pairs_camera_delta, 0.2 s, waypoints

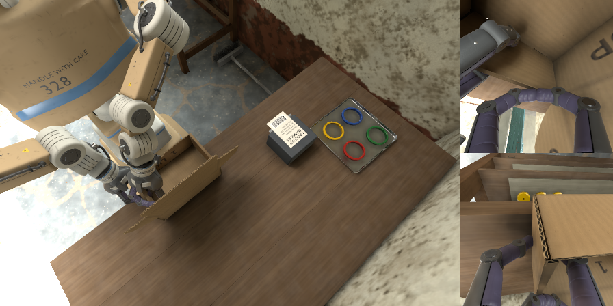R -269 138 747, 39 54 75, 74 -66 9, 4, tips 0 -10 144, 0 10 145. L -236 159 683, -10 79 61, 98 17 -6, 0, tips 0 6 127, 0 -5 127. Base. Camera 1585, -3 -36 -93

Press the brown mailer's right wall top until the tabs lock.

R: position x=+1 y=+1 z=+4 rotation rx=+0.3 ry=-0.1 rz=+0.1 grip=-4 thumb thumb_x=+0 thumb_y=+19 thumb_z=-10 index index_x=+0 index_y=-26 index_z=-15 | L: position x=+0 y=+4 z=+19 rotation rx=+0.8 ry=+0.2 rz=+0.1 thumb thumb_x=+0 thumb_y=-12 thumb_z=-6 index index_x=+0 index_y=+19 index_z=-11 | base forward=+0 left=+0 turn_left=+0.0
